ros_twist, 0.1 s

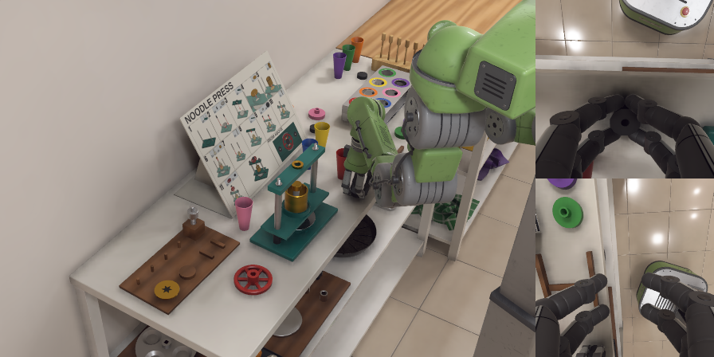R 479 -310 150, 0 0 -100, -95 -32 1, 34, tips 18 -25 147, 18 25 147, -18 25 147, -18 -25 147. L 482 -51 17, 0 0 -100, -34 94 0, 0, tips 19 8 146, 18 -8 147, -18 -11 146, -18 11 146. Base. Camera -518 1063 1216, 61 -49 -62, -62 -79 1

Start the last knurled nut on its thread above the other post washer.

right_twist: {linear: {x: 0.000, y: 0.000, z: 0.000}, angular: {x: 0.00, y: 0.00, z: 0.00}}
right_gripper: {position: 0.035}
right_thumb: {thumb_x: 0.000, thumb_y: 0.000, thumb_z: 0.000}
right_index: {index_x: 0.000, index_y: 0.000, index_z: 0.000}
right_middle: {middle_x: 0.000, middle_y: 0.000, middle_z: 0.000}
right_ring: {ring_x: 0.000, ring_y: 0.000, ring_z: 0.000}
left_twist: {linear: {x: 0.001, y: -0.001, z: 0.036}, angular: {x: 0.00, y: 0.00, z: 0.00}}
left_gripper: {position: 0.000}
left_thumb: {thumb_x: 0.000, thumb_y: 0.000, thumb_z: 0.000}
left_index: {index_x: 0.000, index_y: 0.000, index_z: 0.000}
left_middle: {middle_x: 0.000, middle_y: 0.000, middle_z: 0.000}
left_ring: {ring_x: 0.000, ring_y: 0.000, ring_z: 0.000}
cmd_vel: {linear: {x: 0.000, y: 0.000}, angular: {z: 0.00}}
